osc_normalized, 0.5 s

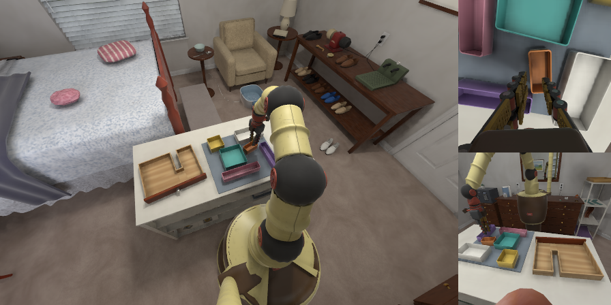R 601 -256 135, -1 1 -100, 98 20 0, 26. Camera 42 162 1029, 50 -22 -84, -39 -92 0

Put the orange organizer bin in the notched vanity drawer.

[0.008, 0.003, -0.023, -0.017, -0.017, 0.026, 0.60]
